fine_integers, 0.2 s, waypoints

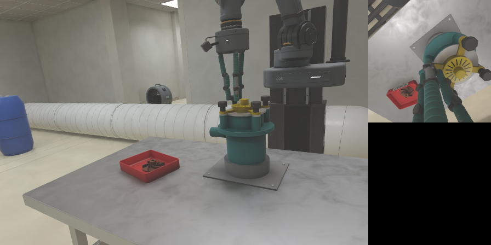R 472 -96 990, 0 0 -100, -10 100 0, 25. Camera 1204 192 1104, -81 -54 -23, -54 84 -9
47184,-9637,98995,1523,-31366,-50,2498

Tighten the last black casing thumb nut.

47235,-9575,99000,1545,-31353,-54,1619
